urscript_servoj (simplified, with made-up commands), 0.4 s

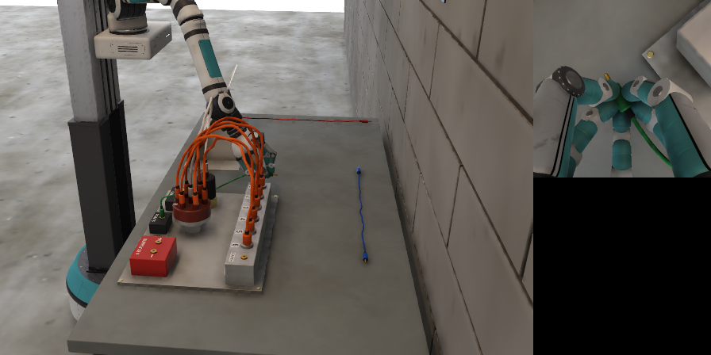R joints 47 70 78 81 22 66, 611 -451 58, 57 -7 -82, -81 11 -57, 13, tips 0 -18 143, 13 -4 147, 9 11 144, -7 9 144, -10 -3 146. Torso joints 867. Base. Camera 770 -2127 832, -9 90 -42, 100 10 0
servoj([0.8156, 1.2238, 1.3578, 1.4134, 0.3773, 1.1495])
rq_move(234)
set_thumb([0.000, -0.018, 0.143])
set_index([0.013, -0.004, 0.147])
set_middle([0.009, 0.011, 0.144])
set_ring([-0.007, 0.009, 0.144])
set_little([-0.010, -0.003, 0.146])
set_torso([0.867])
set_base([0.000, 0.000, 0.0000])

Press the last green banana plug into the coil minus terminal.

servoj([0.8236, 1.1414, 1.4471, 1.4726, 0.3796, 1.0124])
rq_move(255)
set_thumb([0.000, -0.007, 0.137])
set_index([-0.018, 0.007, 0.121])
set_middle([-0.007, -0.007, 0.128])
set_ring([0.010, -0.010, 0.126])
set_little([0.017, 0.007, 0.123])
set_base([0.000, 0.000, -0.0001])
